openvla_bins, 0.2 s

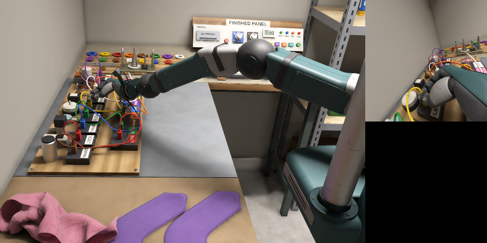R -306 -81 1194, -88 46 11, -15 -50 85, 0, tips 16 38 124, 17 54 125, 6 44 71. Base. Camera 608, 6 -87 -49

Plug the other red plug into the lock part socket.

128 130 129 128 128 128 0 128 128 128 128 128 128 128 128 127 128 128 128
